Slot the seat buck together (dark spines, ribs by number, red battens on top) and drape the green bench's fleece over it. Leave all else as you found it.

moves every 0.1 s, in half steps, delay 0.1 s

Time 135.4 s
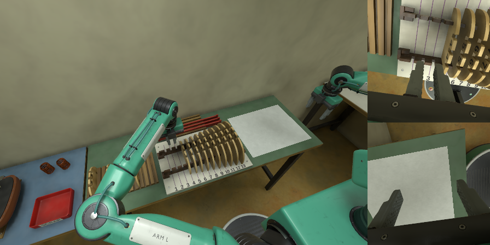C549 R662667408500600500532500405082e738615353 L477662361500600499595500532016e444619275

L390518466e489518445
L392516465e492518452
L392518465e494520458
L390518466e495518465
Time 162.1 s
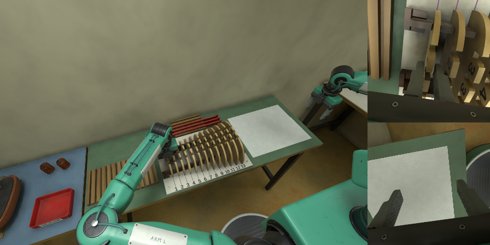C549 R662667408500600500532500405082e738615353 L472693358500600499595500533015e442629271

L499490498
L499476498
L499452498
L501426497
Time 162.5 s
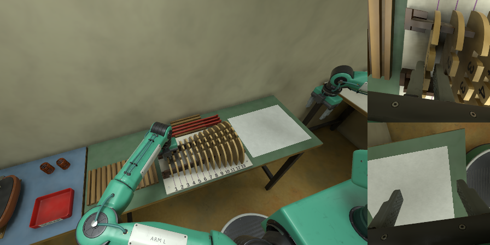C549 R662667408500600500532500405082e738615353 L472691358500600500594500533015e442628271

L501406497
L502392499e506464505
L502386499e508456509
L503386501
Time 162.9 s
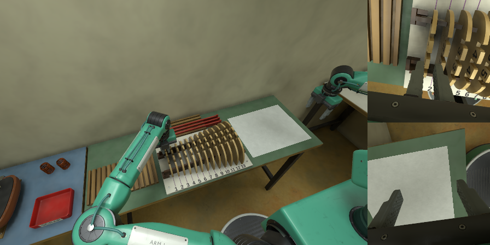C549 R662667408500600500532500405082e738615353 L472673358500600500594500533015e443623270

L507398510498492501500
L517416525499478503500
L524448539502468503500
L529482546502464503500
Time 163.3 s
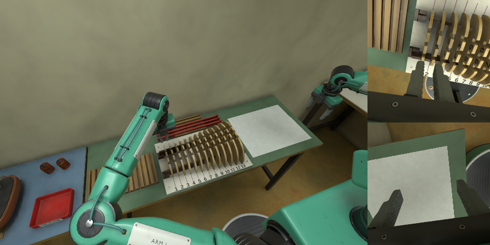C549 R662667408500600500532500405082e738615353 L473652361500600499592501539015e445615275

L529514546502462503500
L531530546502462503500e519492553
L530538545502462503500e519492550
L530542547502462503500
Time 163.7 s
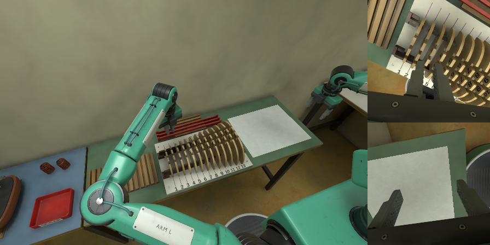C549 R662667408500600500532500405082e738615353 L479652370497600500580502559015e449612285

L530544547502462503500
L529544546502462503500
L529542546502462503500
L530542545502462503500
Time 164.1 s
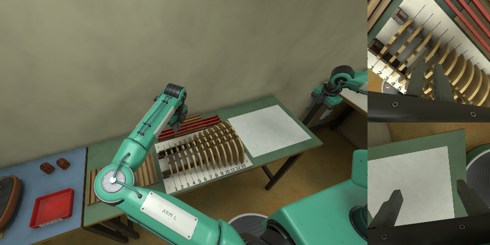C549 R662667408500600500532500405082e738615353 L485662381494600500558504581015e453612295

L531542546502462503500
L529544546502462503500
L529542546503462505500e533506552
L530542545503462505500
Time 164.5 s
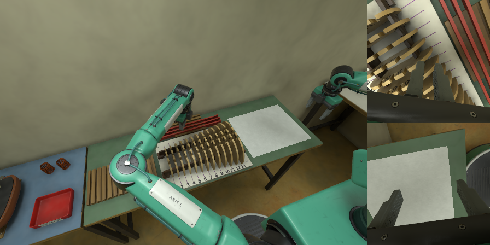C549 R662667408500600500532500405082e738615353 L492671391492600499533504594015e458615307

L531540546504462502500
L529542546504462502500
L529544546502460503500
L530544545502460503500
